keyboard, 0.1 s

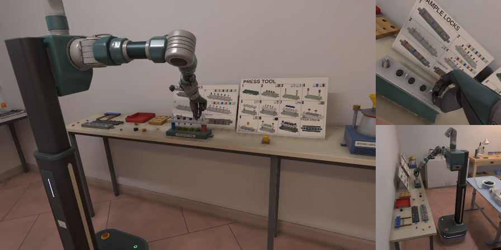R 22 345 1185, 0 100 2, 43 -2 90, 7, tips 15 35 124, 24 59 125, 6 56 125, -10 43 56, -22 42 51. Base. Camera 457, -2 31 95, 100 8 0

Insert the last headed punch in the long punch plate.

> f2 x7
